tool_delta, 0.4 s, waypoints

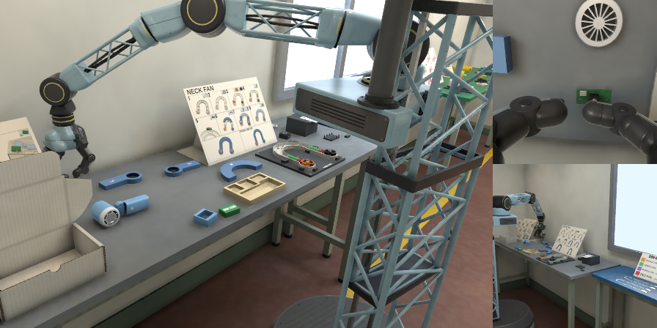R -502 574 1126, 1 100 0, -64 1 -77, 13, tips 0 -19 158, 30 124 157, 0 17 160, -30 122 159. Base. Camera 626, 3 40 92, 100 -7 0

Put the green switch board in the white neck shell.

R488521505499499498499t500500500i500501500m500500500r500504496 B500500500
